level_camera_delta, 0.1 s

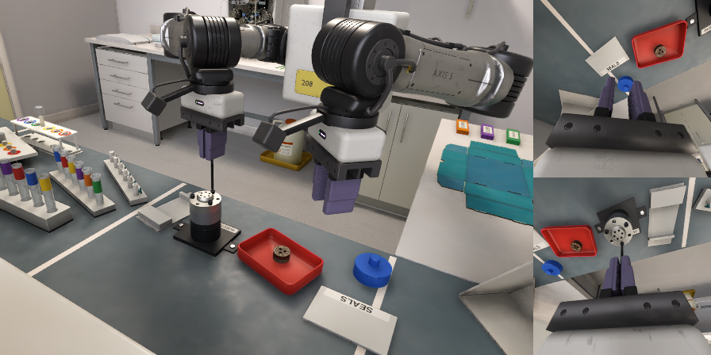R -77 242 561, 0 100 0, -80 0 60, 3. L 100 225 393, 0 100 0, -28 0 96, 24. Base. Camera 414, 3 46 89, 100 -6 0

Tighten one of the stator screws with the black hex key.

R500500500500466500497 L500500500 B500500500
